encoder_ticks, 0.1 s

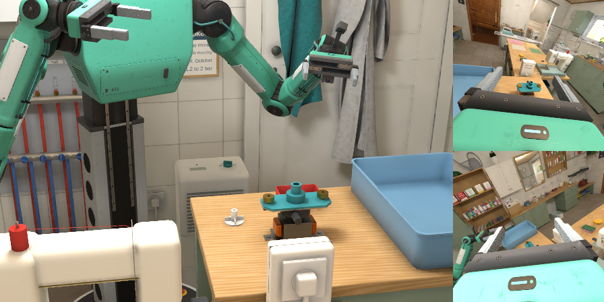R joints 42 34 -3 141 -118 73 28, 499 -166 505, 73 68 -7, 67 -72 -17, 110. L joints -4 42 24 128 -91 52 -21, 522 339 327, 76 -64 -11, -63 -77 10, 110. Torso joints 744. Base. Camera 1683 -671 733, -79 48 -37, 52 85 0
2524,2432,2017,3650,701,2882,2365,110,2004,2521,2319,3509,1014,2634,1808,110,744,0,0,2048

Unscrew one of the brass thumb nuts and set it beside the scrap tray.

2523,2432,2016,3648,700,2881,2363,110,2018,2528,2288,3503,988,2628,1766,105,744,0,0,2048
